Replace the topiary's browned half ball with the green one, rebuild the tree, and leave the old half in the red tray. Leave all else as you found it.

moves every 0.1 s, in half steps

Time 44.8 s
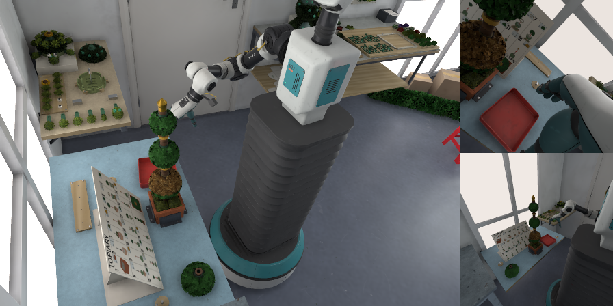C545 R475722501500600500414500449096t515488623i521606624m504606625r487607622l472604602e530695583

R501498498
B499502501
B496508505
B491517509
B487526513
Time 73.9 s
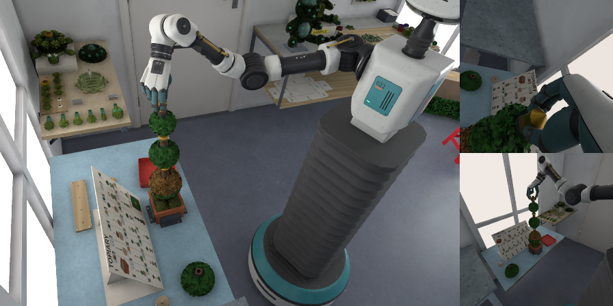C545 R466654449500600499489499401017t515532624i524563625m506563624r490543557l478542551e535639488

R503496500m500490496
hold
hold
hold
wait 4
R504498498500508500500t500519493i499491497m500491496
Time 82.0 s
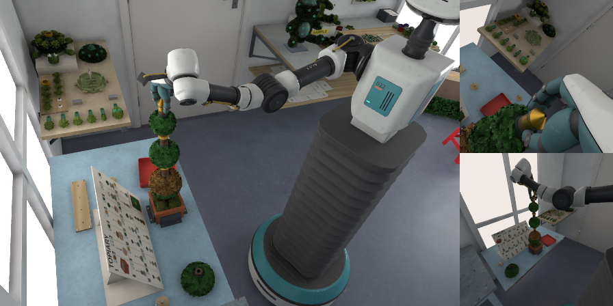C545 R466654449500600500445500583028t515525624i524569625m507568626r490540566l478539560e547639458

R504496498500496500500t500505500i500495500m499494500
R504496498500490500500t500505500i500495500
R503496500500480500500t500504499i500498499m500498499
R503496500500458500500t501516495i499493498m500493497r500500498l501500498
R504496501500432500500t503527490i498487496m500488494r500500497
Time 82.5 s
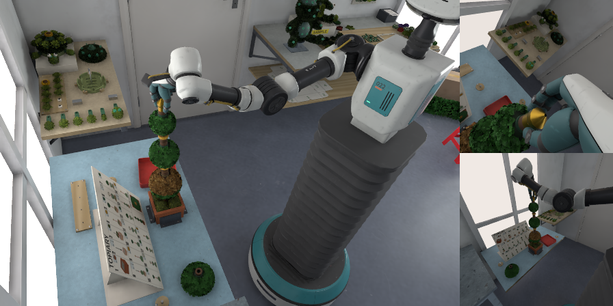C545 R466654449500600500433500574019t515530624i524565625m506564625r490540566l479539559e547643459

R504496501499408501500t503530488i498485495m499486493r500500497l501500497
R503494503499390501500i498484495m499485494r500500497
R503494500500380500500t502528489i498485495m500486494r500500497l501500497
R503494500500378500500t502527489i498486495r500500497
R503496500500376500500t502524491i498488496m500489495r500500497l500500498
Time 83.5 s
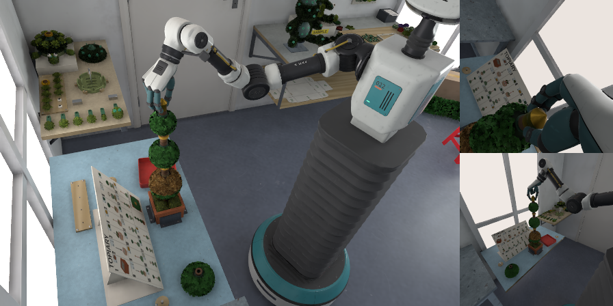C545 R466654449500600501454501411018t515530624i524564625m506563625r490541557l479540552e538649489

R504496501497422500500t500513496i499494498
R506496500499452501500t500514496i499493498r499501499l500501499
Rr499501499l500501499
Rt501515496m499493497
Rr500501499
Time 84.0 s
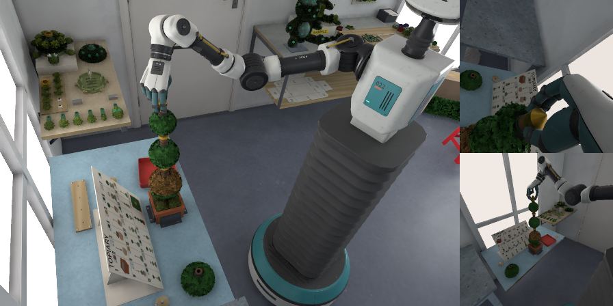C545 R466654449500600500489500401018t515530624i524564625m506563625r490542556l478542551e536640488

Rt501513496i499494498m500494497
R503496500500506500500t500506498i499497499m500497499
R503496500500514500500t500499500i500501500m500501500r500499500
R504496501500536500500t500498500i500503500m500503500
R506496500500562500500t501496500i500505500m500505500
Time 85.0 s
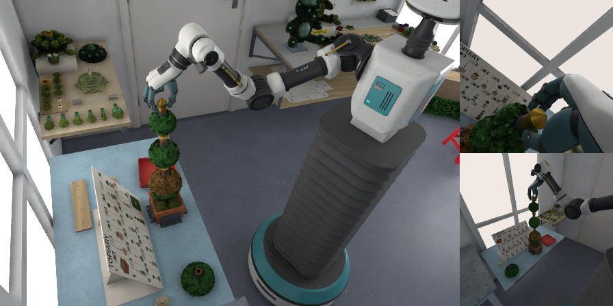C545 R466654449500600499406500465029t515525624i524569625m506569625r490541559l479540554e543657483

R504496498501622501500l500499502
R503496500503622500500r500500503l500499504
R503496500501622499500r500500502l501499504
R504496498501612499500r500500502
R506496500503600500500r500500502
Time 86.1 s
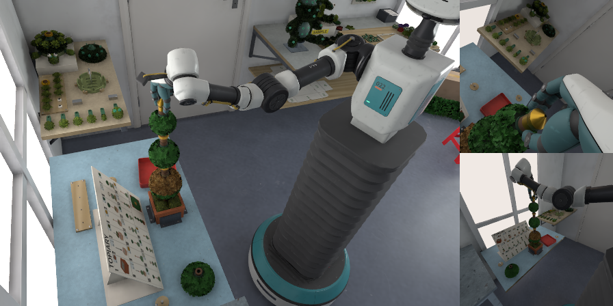C545 R466654449500600500445500584029t515525624i524569625m506569625r490540566l479539560e547638458

R504496498500498500500t500505500i500495500m500495500
R504496498500496500500
R503496500500490500500i500495500m500495500
R504496501500480500500t500504499i499498499m500498499
R504496501500458500500t502518494i498492497m500492496r500500498l500501498
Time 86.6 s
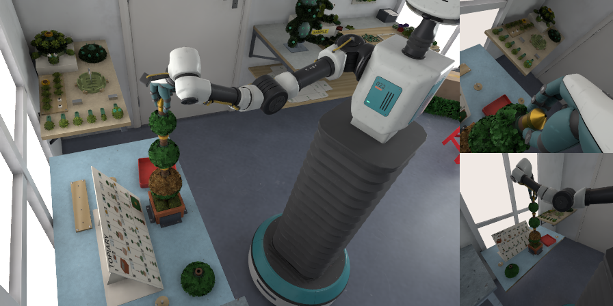C545 R466654449500600500437500578020t515529624i524565625m506564625r490540566l479539559e547640459

R504496501500432500500t503530488i498486495m500487494r500500497l501500497
R504496501500406500500t503532486i498484494m499485493r500500497l501501497
R504496501499390501500i498483494r500500497l501501497
R503494500499380501500r500500497
R503494500500378500500r500500497l500500498
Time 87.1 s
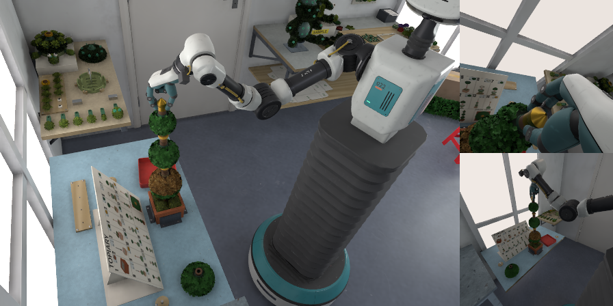C545 R466654449500600500400500503016t517532623i524564625m505563624r490540561l479540555e547656471

R503494500500378500500t501528488i497484495r500500497l500500498
R503494500500378500500t500526489i497485495m501487494l500500498
R504496498500378500500t500525490i498486495m501488495r500501497l500501498
R504496498499380499500t500523492i498487496m500489496l500501498
R503496500497392497500t499521492i498488496m499490496
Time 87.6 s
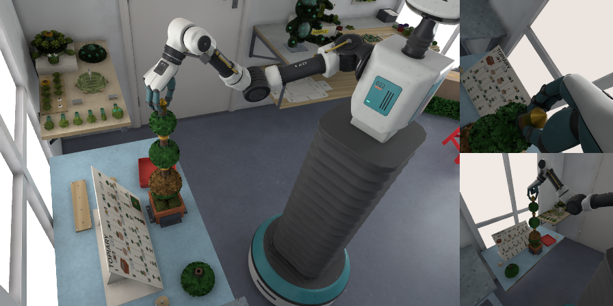C545 R466654449500600501446501416017t516531624i524563625m506563625r490541557l479541552e539652489

R503496500499404499500t499520493i498489497r499501499l500501499
R504496498497422500500t499519494i499490497m500492497
R504496498499452501500t500520493m501491497r500501499
R506496500t500520493r500501499
hold
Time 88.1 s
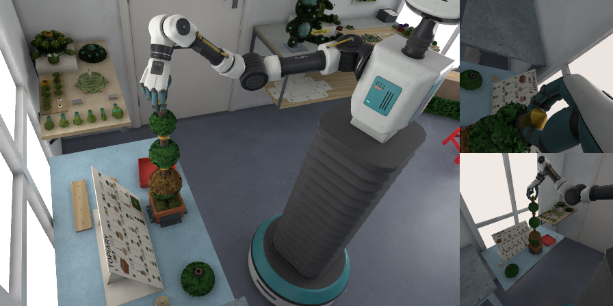C545 R466654449500600500489500401017t515531624i524563625m507563625r490542556l478542551e536639487

R506496500500500500500
Rt500519493m499491496
Ri498491497
Rt500517495i498492498m499492497
R504496501500506500500t500508498i499496499m500497499
R504496501500514500500t500499500i501500500m501501500
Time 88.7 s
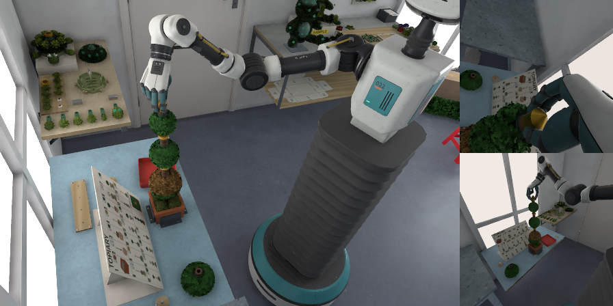C545 R466654449500600500488500401018t515530624i524563625m506563625r490543556l478542551e536640487

R504496501500536500500t500498500i501503500m501503500
R506496500500562500500t500497500i500504500m500504500
R506496500500588500500t501498500m500503500
R504496498500606500500
R504496498500618500500t500499500m500501500r500498503l500499501
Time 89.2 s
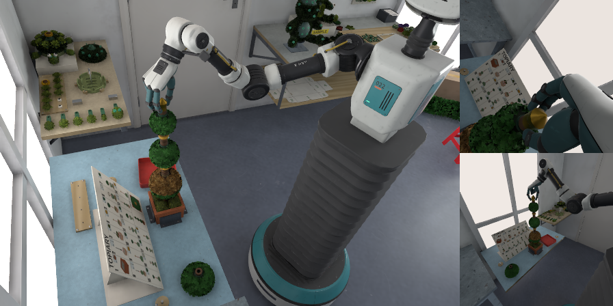C545 R466654449500600500436500423026t515526624i524567625m506568625r490543556l478542551e540653489

R503496497500622500500t500499500i500501500m500501500r500498506l501498505
R504496498501622501500r500498506l500499504
R504496498501622501500t500499500i499501500r500500503l501498504
R503496500503622500500r500500502l501498503
R503496500501620499500r500500502l501499503
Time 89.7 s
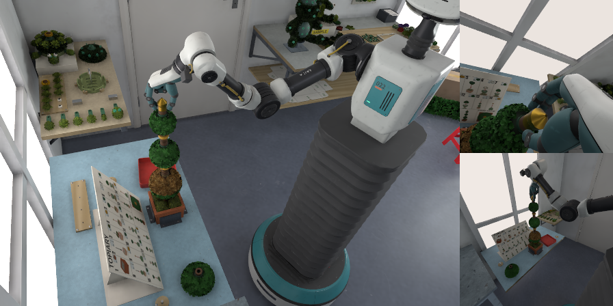C545 R466654449500600499402500518028t515525624i524569625m506569625r490540562l479539557e547655470

R503496500503610500500r500500502
R504496501503600500500r500500502
R506496500503588500500r500500502l500500501
R506494500501558501500l500500501
hold
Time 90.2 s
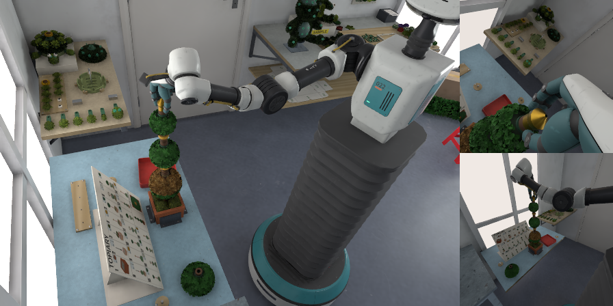C545 R466654449500600500443500582028t515525624i523569625m506569625r490540566l479539559e547639458

hold
hold
Rt500503500i500496500m500495500
R503496500500496500500
R504496498500490500500t500503500i500496500m500495500
R504496501500480500500t500503500i500496500m500497500
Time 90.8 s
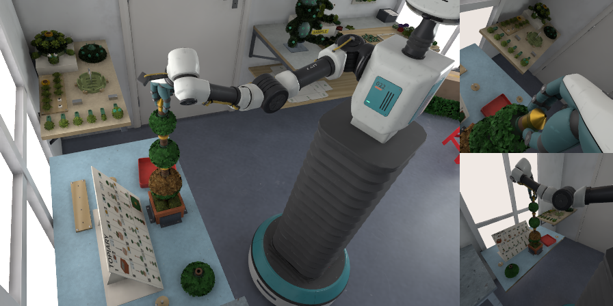C545 R466654449500600500443500582022t515528624i523565625m506564625r490540566l479539559e547639458

R504496501500458500500i500499499m500498499
R504496501499432499500t501513496i499495498m500494497r500500498l500501498
R504498501500406500500t501521493i499491497m499490496r500500497l501500497
R503496500500390500500t501522492i499489497m499489495r500500497l501500497
R503496500500382500500t501522493i499488497r500500497l501501497
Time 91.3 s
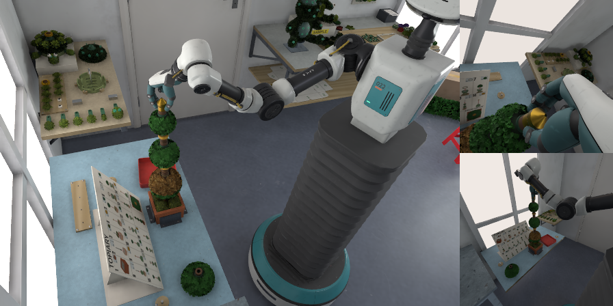C545 R466654449500600500406500533018t516530623i524564625m506563625r490540563l479539557e547653467

R503496500500380500500t501525491i498487496m500487495r500500497l501500498
R504496501500378500500t502528489i497486495m500486494r500500497l500500498
R504496498500376500500t502529488i497486495r500500497l500500498
R504496498499376499500t502527489i498487495m499487494l500500498
R504496498499380499500t501525491i498488496r500501498l500501498
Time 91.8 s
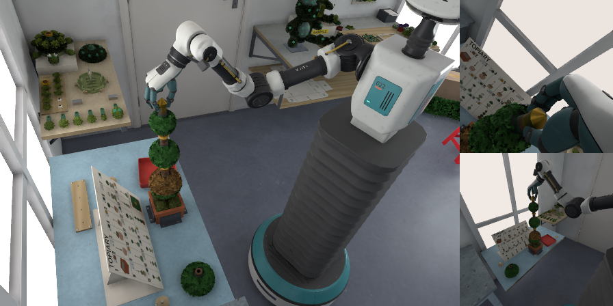C545 R466654449500600501417501444017t516530624i523563625m506562625r490540559l479540553e541655486

R504496501499392499500t501523491m500488495r500501498
R503496500499402499500t501522492i498489496m500489495
R503496500499422499500t501520493i499490497m500490496r499501499l500501499
R504496498497452500500t501519493
R506496500t500518494i499491498m500491497r500501499l500501499
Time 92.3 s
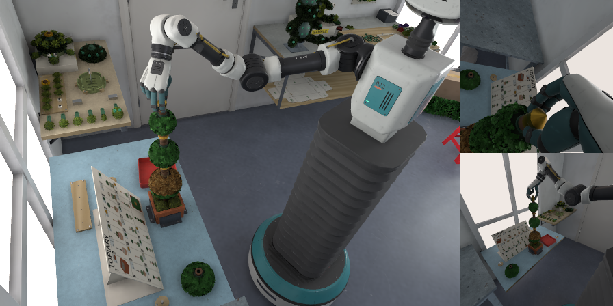C545 R465654449500600500487500401017t516530624i524563625m506562625r490541557l478541551e536639487

Rt499513496i499494498m500494498r500501499
hold
Rr500501499
Rt500511497i499495499m500494498r500501500
R506496500500506500500t500505499i500498500m500498499
R506496500500516500500t500499500i500501500m500501500r500499500
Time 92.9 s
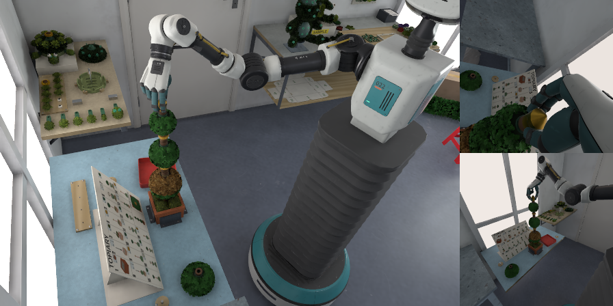C545 R466654449500600500488500401019t515529624i524563625m506563625r490543556l478542551e536640487

R504496501500540500500t500498500i500503500m500503500r500499500
R504496501500564500500t500497500i500504500m500504500
R506498500500590500500
R504496498500608500500m500503500r500499502l500499501
R504496498500620500500i500501500r500499504l501497503
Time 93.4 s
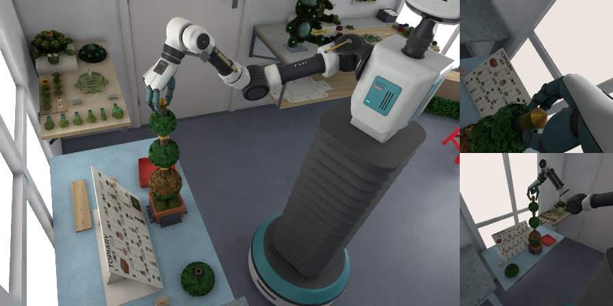C545 R466654449500600500434500425027t514526624i524567625m506568625r490542556l478541551e540653489

R503496497500622500500t501499500r500499503l501498505
R504498498500622500500i500501500r500499506
R504496498503620500500l500500502
R503496500503622500500r500500504l500501503
R503496500503620500500r500500502l500500503
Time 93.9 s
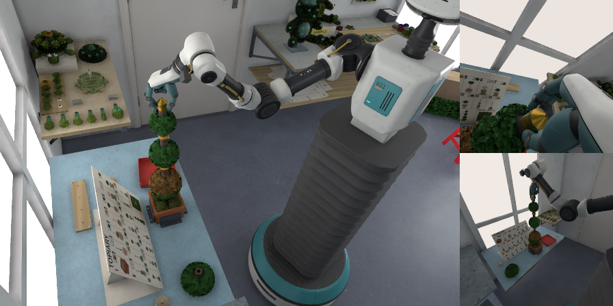C545 R466654449500600499402500519028t515525624i524569625m506569625r490540564l479539556e547655470

R504496498503612500500r500500502
R506494500503598500500
R506494500503584500500l500500501
R504494501500554500500
R504496501500524500500
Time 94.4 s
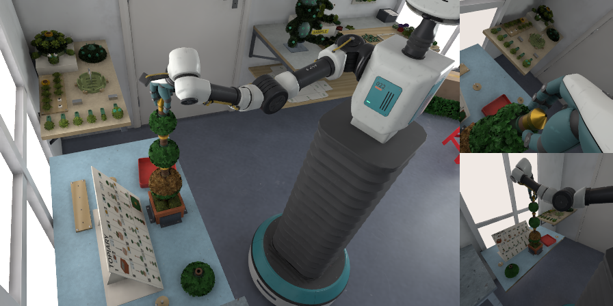C545 R466654449500600500441500581028t515525624i524569625m506569625r490540566l478539559e547639458

R504496501
hold
hold
R504496498500498500500t500504500i500495500m500495500
R504496498500496500500
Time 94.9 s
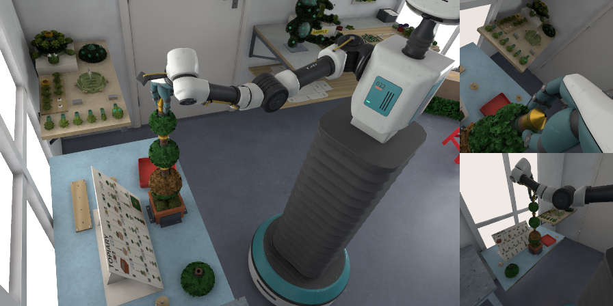C545 R466654449500600500445500583027t515526624i524568625m506568625r490540566l478539559e547638458

R503496500500490500500i500495500m500495500
R504496501500480500500t500499500i500499500m501500500
R504496501500458500500t501511497i499494498m500495497r500500499l501500499
R503496500499432501500t502525492i498489496m500489495r500500497l501500497
R504496501499408501500t503533486i497484494m499485493
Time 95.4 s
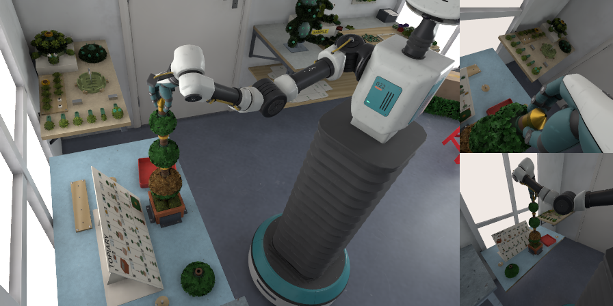C545 R466654449500600500424500565018t516530623i524563625m506563624r490540564l479539558e548646461

R504496501500388500500t502530487r500500497l501500497
R504496501500380500500t502531487i498483494m499484493r500500497
R503496500500378500500t502530487l500500498
R503496500500378500500t502529488i498484494m500485494r500500497l500500498
R504496498500378500500t501526490i497486496m500487495l500500498
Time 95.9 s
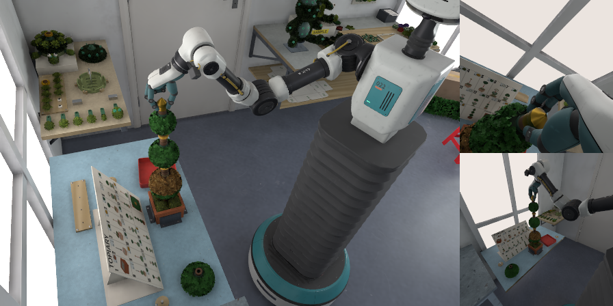C545 R466654449500600501404500472016t516531624i524563625m505562624r491540560l479539554e544657479

R504496498499378499500t500523491i498487496m500489495r499501497l500501498
R504496498499380499500t500521493i498489497m500490496l500501498
R503496500497390500500t500518494i498490497m500491497
R503496500497404500500t499516495i498491497m500492497r500501499l500501499
R504496501499422499500t499514496i499492498m501493498
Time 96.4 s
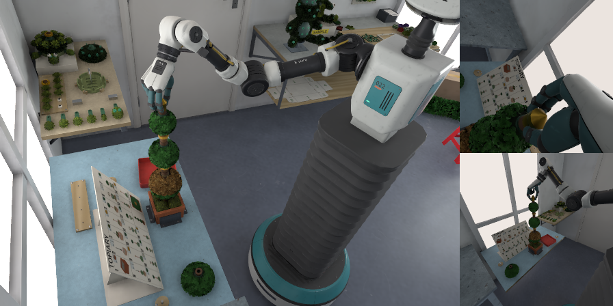C545 R465654449500600500468500405017t516530624i523563625m505562625r490541557l479541552e537645489

R506496500499452499500r500501499l500501499
Rt499516495i499492497m500493497r500502499
Rt499516495
Rt499515495i499493497m500494497
Rt500514496i499494498
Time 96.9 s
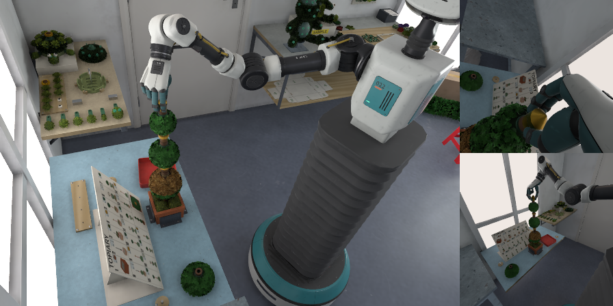C545 R466653449500600500489500401018t515530624i524562625m506562625r490543556l478542551e535639487

R503496500501506501500t500506498i499497499m500497499
R504496498501514501500t500499500i499500500m499500500
R506496500500536500500t500497500i500502500m499502500
R504496501500562500500t500496500i500504500m500504500
R504498501500588500500
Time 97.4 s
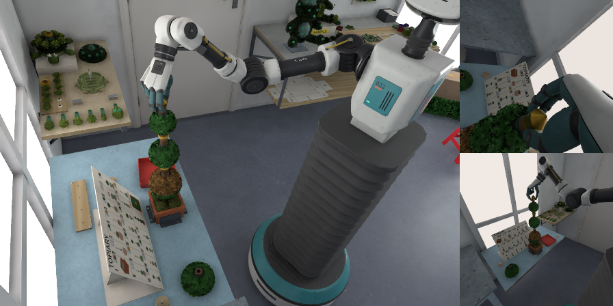C545 R466654449500600500466500406024t514526624i524565625m506565625r490543556l478542551e537646489

R504496498500606500500t501499500m500503500r500499501l500500501
R506496497500618500500i500502500m500502500r500497503l500499504
R504496498499622501500r500498506l501497504
R504496498500624500500l500499504
R503496500501624501500r500500503l500500503
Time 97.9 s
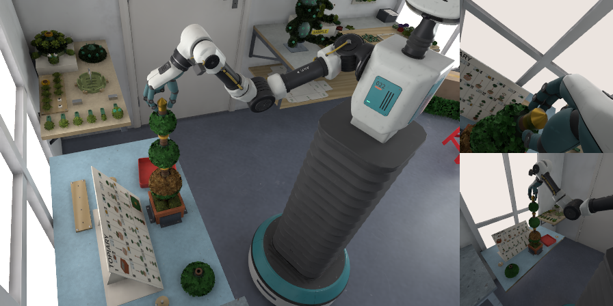C545 R466654449500600499403500476028t515525624i523568625m506568625r490540561l478539555e544657479

R503496500503622500500r500500502l500500503
R504496498503620500500r500500502
R504496498503612500500r500500502
R504494498503600500500r500500502l501500501
R504494501501588499500r500500502l501500501
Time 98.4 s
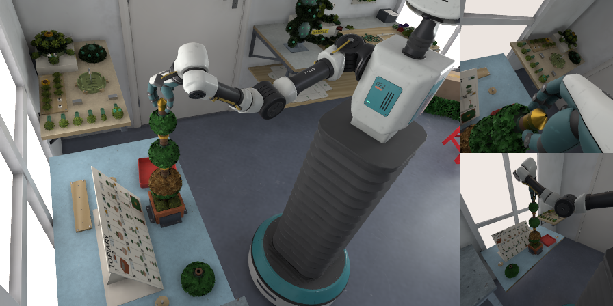C545 R466654449500600500425500566028t515525624i523568625m506568625r490540564l478539558e548646461

R504494501500558500500
R506496503501524501500l500500501
hold
R506496500500500500500
R504496498
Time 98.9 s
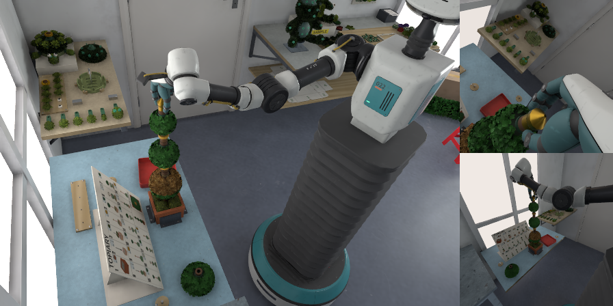C545 R466653449500600500445500583028t515525624i523568625m506568625r490540566l479539559e547639458

hold
Rt500504500i500497500m501496500
hold
R503496500500494500500i500497500m500495500
R504496501500488500500t500503500i500497500
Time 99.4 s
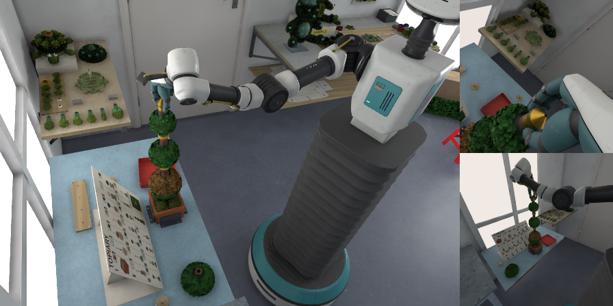C545 R466653449500600500444500583022t515528624i523566625m507565625r490540566l479539559e547639458

R504496501500472500500t500498500i500497500m499500500
R503496500500448500500t500510497i499497499m500495498r500500499l500500499
R503496500500422500500t501524492i499491497m500489495r500500497l500500497
R504496501500398500500t502527491i499489497m500488495l501500497
R504496501500384500500t501522493i499490497m500490496r500500497
